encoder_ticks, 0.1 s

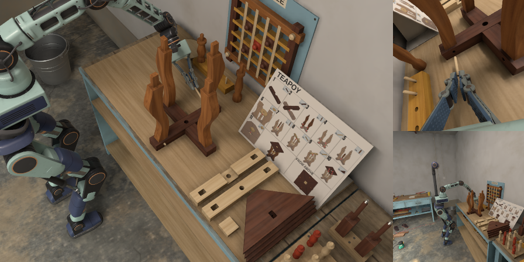R joints 4 71 1 67 -61 59 -38, 638 -236 60, -1 -74 -67, -97 16 -17, 6. Torso joints 350. Base. Camera -38 -1112 1247, 37 46 -81, 79 -61 1
2088,2861,2064,2809,1350,2722,1621,6,350,0,0,2048

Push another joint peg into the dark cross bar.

2052,2922,2026,2789,1300,2757,1574,0,350,0,0,2048
